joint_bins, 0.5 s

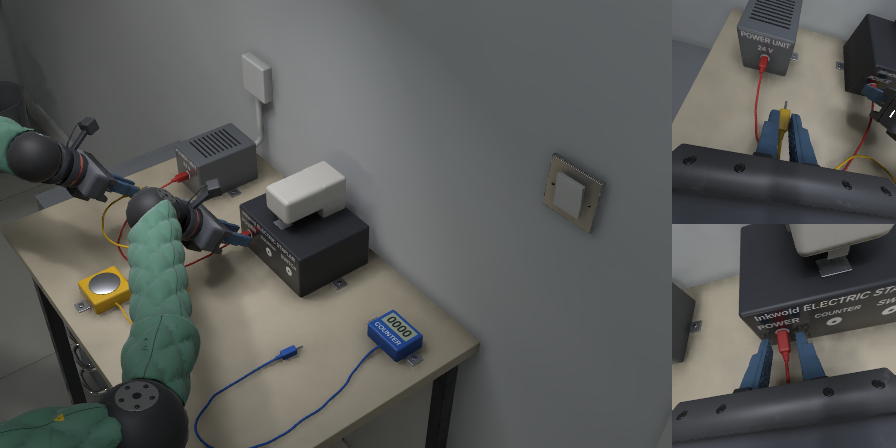R joints 83 -9 -97 80 -146 66 79, 784 447 56, 69 33 -64, 43 -90 -1, 30. L joints 107 97 -117 136 -146 67 77, 596 566 109, 68 31 -66, 42 -91 1, 13. Torso joints 582. Camera 689 -754 1082, 18 75 -64, 97 -22 1

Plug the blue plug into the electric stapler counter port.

135 141 135 151 133 141 130 69 128 128 128 128 128 128 128 0 128
